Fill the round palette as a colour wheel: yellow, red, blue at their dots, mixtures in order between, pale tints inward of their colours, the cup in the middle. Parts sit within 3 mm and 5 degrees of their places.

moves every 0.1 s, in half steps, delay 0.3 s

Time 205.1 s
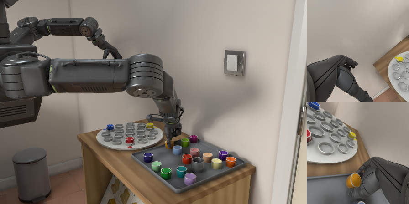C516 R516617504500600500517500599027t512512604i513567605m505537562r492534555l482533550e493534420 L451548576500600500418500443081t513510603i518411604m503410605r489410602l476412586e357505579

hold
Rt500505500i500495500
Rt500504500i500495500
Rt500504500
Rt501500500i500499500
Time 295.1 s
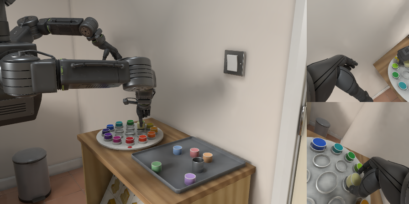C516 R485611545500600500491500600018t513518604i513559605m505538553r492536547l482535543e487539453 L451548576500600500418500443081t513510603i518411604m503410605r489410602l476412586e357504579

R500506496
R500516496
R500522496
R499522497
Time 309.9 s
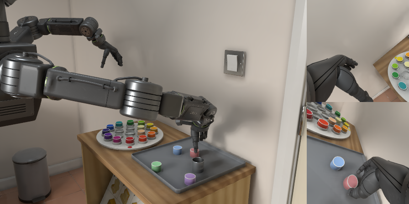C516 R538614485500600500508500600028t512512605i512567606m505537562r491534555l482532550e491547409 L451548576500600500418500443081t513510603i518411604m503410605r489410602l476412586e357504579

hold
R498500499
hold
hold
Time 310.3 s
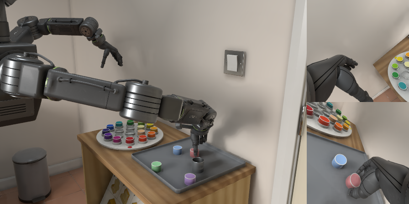C516 R538616485500600500508500600028t512512605i512567606m505537562r491534555l482532550e491548410 L451548576500600500418500443081t513510603i518411604m503410605r489410602l476412586e357504579

R498500499t500503500i500497500
Rt500505500i500494500
Ri500494500
Rt500505500i500493500
Rt500505500i500493500
Rt500501499i500497499
Rt501505499i501493498r500500499
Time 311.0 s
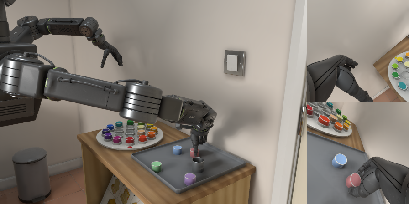C516 R538617485500600500508500600021t512515605i513562606m505537562r491534555l482532550e491548410 L451548576500600500418500443081t513510603i518411604m503410605r489410602l476412586e357504579

R496496499t501510498i502489497m500500497r500500498l501501498
R496486500t501514497i502488497r500500497
R492472503l501500498e503480497
R478456511500496500500i501488497m500500497r500500498l500500498
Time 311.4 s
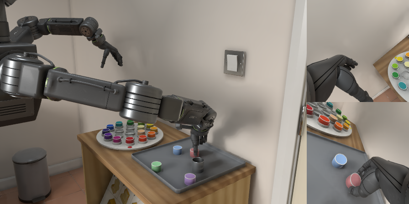C516 R538617485500600500508500600019t512516604i512559605m506537562r491534555l482532550e491548410 L451548576500600500418500443081t513510603i518411604m503410605r489410602l476412586e357504579

R459446522500490500500r500500498l500500498
R428448540500480500500t501512498m500500497r500500498l500500498
R398458556500470500500
R377472569500458500500m500500498r500500498l500501498e505482519
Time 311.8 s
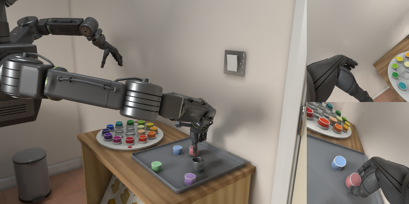C516 R537614486500600500508500600018t512517604i513558605m506537559r492534552l482533547e491546409 L451548576500600500418500443081t513510603i518411604m503410605r489410602l476412586e357505579

R368484576500452500500
R366494575500448500500m500500498r500501498l500501498
R369496574500446500500
R369498574500446500500e505508562
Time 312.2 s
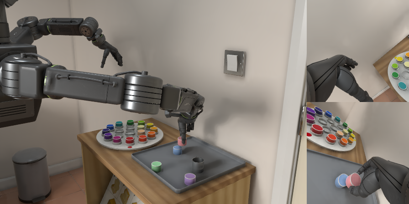C516 R525607493500600500495500600018t512517604i513558605m506537556r492534550l482533545e492542409 L451548576500600500418500443081t513510603i518411604m503410605r489410602l476412586e357505579

R369498574499446502500m500501499r500501499l500501499e503508572
R366500575499446502500e500510580
R366502575501450503500e497510587
R377508569502456501500
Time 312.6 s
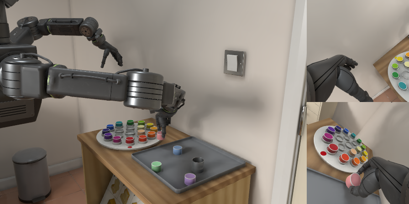C516 R505606505501600500468500595018t512517604i512558605m506537554r492534548l482534543e493542416 L451548576500600500418500443081t513510603i518411604m503410605r489410602l476412586e357505579

R394512559502466501500r500501499
R422520544500478500500
R446522528
R469518513500494500500
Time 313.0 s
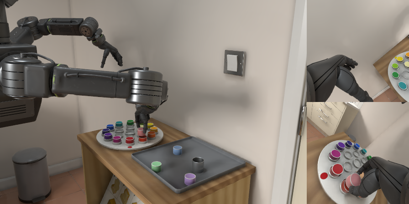C516 R485607516500600500443500582019t512517604i512558605m506538553r492535547l482535543e493543428 L451548576500600500418500443081t513510603i518411604m503410605r489410602l476412586e357505579

R485510505
hold
R498500499502500501500
hold
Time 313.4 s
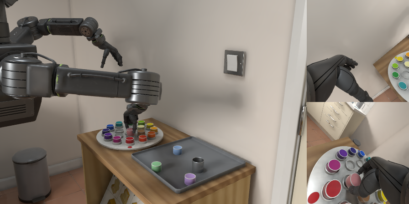C516 R475610522500600499436501577019t512517604i512558605m506538553r492536547l482535542e491545435 L451548576500600500418500443081t513510603i518411604m503410605r489410602l476412586e357505579

hold
R499502497
R500508500
R500516500
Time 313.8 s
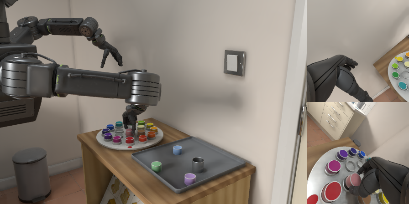C516 R474611523500600500435500576019t512517604i512558605m506538553r492536547l482535542e491546436 L451548576500600500418500443081t513510603i518411604m503410605r489410602l476412586e357505579

R498522499
R499522497
R499518497
R499512497
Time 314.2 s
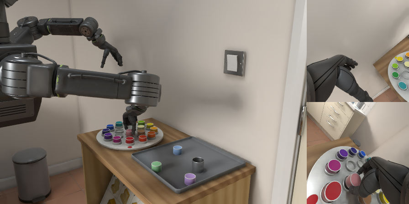C516 R474612523500600500435500576019t512517604i512558605m506538553r492536547l482535542e491547436 L451548576500600500418500443081t513510603i518411604m503410605r489410602l476412586e357505579

hold
hold
hold
Rt500510498i501491498
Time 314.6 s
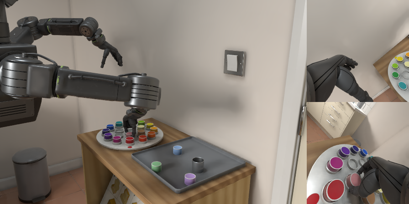C516 R474615523500600500435500576019t512517604i512558605m506538553r492536547l482535542e491549436 L451548576500600500418500443081t513510603i518411604m503410605r489410602l476412586e357505579

R499502497t500503500i500497500
Rt500499500i500501500
R499498497t500499500i500501500
R501488498t500498500i500502500
R503474493t500498500i500502500e505478493
R511458478500502500500t500495500i500506500m500500501r500499501l500500501e509468478
R524450458500506500500t500497500m500499504l501498502e512466455
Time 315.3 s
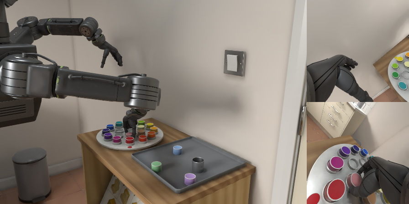C516 R474615523500600500435500576021t512515604i512560605m506538553r492536547l482535542e491549436 L451548576500600500418500443081t513510603i518411604m503410605r489410602l476412586e357505579

R544452427500512500500t501498500m500498506r500500504l500499503e512470421
R562460400500520500500m500499506r500499503l501498505e509472392
R575476379500526500500m500500505r500499506
R581486369500530500500l500500503
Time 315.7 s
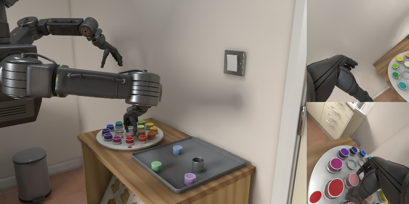C516 R476611521500600500436500577027t512512604i512565606m506537554r492535548l482535543e492545433 L451548576500600500418500443081t513510603i518411604m503410605r489410602l476412586e357505579

R581494364500532500500r500500504l500500501
R581498364497534501500m500500501l500500502e477490376
R582498365497536501500e470488382
R582498365498538499500e463488388
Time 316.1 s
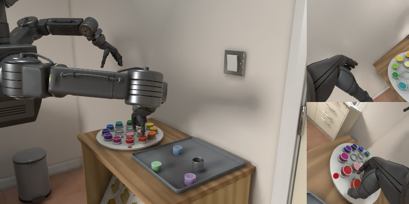C516 R486606505500600501446500584027t513511604i512566605m506536561r492534553l482533548e493541415 L451548576500600500418500443081t513510603i518411604m503410605r489410602l476412586e357505579

R582498365500538500500e457492392
R582500365500538500500e455492402
R582500365500538500500
R582500365498536499500
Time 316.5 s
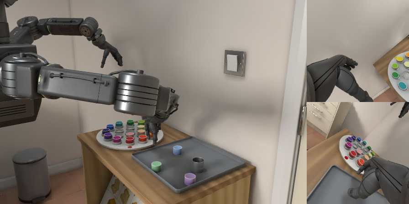C516 R499606484500600500462500593028t513511604i512566605m506536562r492534555l482533550e489540396 L451548576500600500418500443081t513510603i518411604m503410605r489410602l476412586e357505579

R582500365498534499500
R579504368498530499500
R572510380498526499500
R560518399498520499500
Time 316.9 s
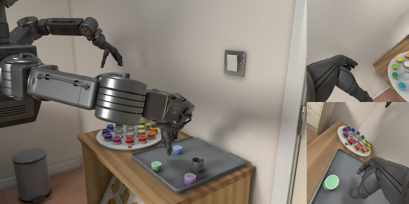C516 R512606464500600501482499598028t513511604i512566605m506536562r492534555l482533550e482539381 L451548576500600500418500443081t513510603i518411604m503410605r489410602l476412586e357505579

R544526427
R528530453
R513522477500504500500
R504514491500502500500
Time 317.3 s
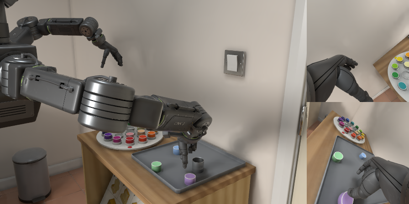C516 R524607445500600500496500600028t513511604i512566605m506536562r492534555l482533550e476539374 L451548576500600500418500443081t513510603i518411604m503410605r489410602l476412586e357505579

hold
hold
hold
R496510499
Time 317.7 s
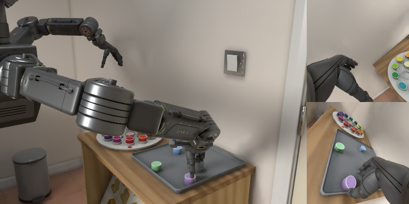C516 R528611439500600500500500600028t513511604i512566605m506536562r492534555l482533550e476540373 L451548576500600500418500443081t513510603i518411604m503410605r489410602l476412586e357505579

R496520499
R496530499
R498530499
R498522499
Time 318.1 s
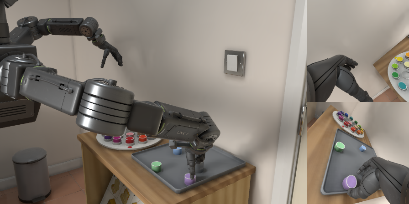C516 R528612439500600500500500600028t513511604i512566605m506536562r492534555l482533550e476540374 L451548576500600500418500443081t513510603i518411604m503410605r489410602l476412586e357505579

hold
hold
hold
hold
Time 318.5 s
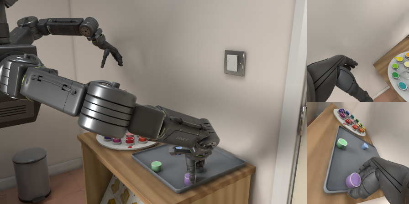C516 R528616439500600500500500600028t513511604i512566605m506536562r492534555l482533550e477542375 L451548576500600500418500443081t513510603i518411604m503410605r489410602l476412586e357505579

Rt500505500i501495500
R497500501
Rt500505500i500494500
Rt500505500i500494500
Ri500494500
Rt500505500i500494500
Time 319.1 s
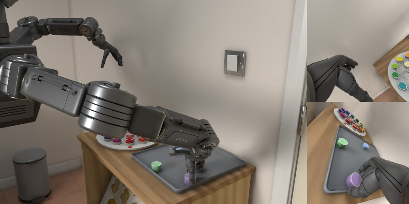C516 R528617439500600500500500600024t513513605i513563606m506536562r492534555l482533550e477542375 L451548576500600500418500443081t513510603i518411604m503410605r489410602l476412586e357505579

R497498501t500506500i500499500
R497496501t500504500
R497486501t501507499i501493498
R494474504t501511498i501487497m500500498r500500498l500500498
R484458517500498500500t501511498i501486497m500500497l501500498
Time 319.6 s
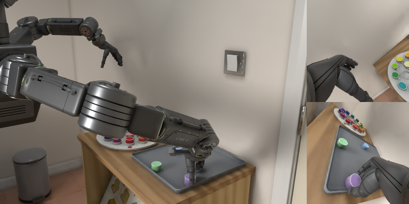C516 R528617439500600500500500600021t512514605i512558606m506536562r492534555l482533550e477542375 L451548576500600500418500443081t513510603i518411604m503410605r489410602l476412586e357505579

R471446536500496500500t501508499i501491498r500500497
R450448564500492500500t500507499i501493498m500500497l501500498e504482501
R430456593500488500500r500500498l500500498e512484513
R416470613500484500500m500500497r499500498
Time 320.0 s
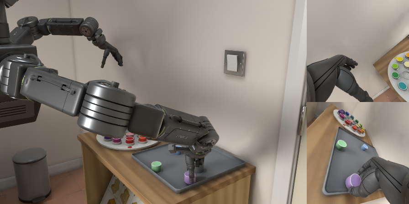C516 R527614439500600500499500600019t512515605i512556606m506537560r492534554l482533549e476541374 L451548576500600500418500443081t513510603i518411604m503410605r489410602l476412586e357505579

R408484622500482500500l500501499
R406492626500478500500r500501498l500501499
R403496627502476501500t501509498i502491498l500501499
R403496627502476501500t500508499i501493499m500501499l500501499e546504579
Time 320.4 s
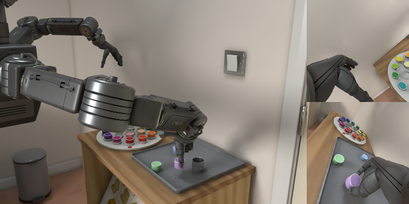C516 R519607451500600500494500600020t512514605i512556605m506537557r492534551l482533547e477539375 L451548576500600500418500443081t513510603i518411604m503410605r489410602l476412586e357505579

R403498627502476501500l500500499e547500588
R403498627502474501500i501492498e547496599
R403498627500474500500t501509499i502490498r499500499e544502610
R403498627500474500500t501511498i502489497m500500499l500500499e539502617
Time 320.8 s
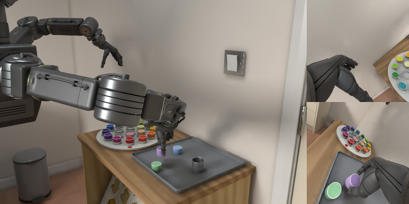C516 R504606471500600499483501598020t512515605i513557606m506537556r492535550l482534545e483540384 L451548576500600500418500443081t513510603i518411604m503410605r489410602l476412586e357505579

R402498626500476500500t501512498i501488497m500500498r500501498l500501499
R402498626502476501500t501514497i501487496l500501499
R402498625502476501500
R404500625502478501500l500500499e507510637
